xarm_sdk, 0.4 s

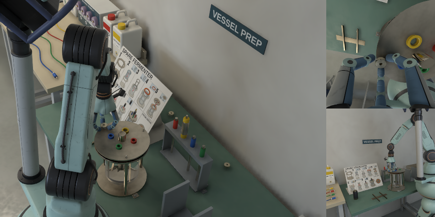R 237 293 1014, 0 0 -100, -30 -95 0, 30, tips 0 -23 147, 20 11 147, -19 12 146. Base. Camera -243 -689 2036, 47 60 -65, 83 -55 8
arm.set_servo_cartesian([236.8, 292.9, 1013.8, -179.9, 0.3, -17.4])
arm.set_gripper_position(177)
arm.move_thumb(0.0, -23.0, 146.8)
arm.move_index(19.9, 11.3, 146.9)
arm.move_middle(-19.1, 12.1, 146.0)
base.move(0.0, 0.0, 0.0)

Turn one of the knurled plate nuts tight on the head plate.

arm.set_servo_cartesian([236.9, 292.9, 1013.8, -179.9, 0.3, -5.4])
arm.set_gripper_position(203)
arm.move_thumb(0.0, -24.7, 147.0)
arm.move_index(22.4, 12.2, 147.0)
arm.move_middle(-21.3, 12.1, 146.9)
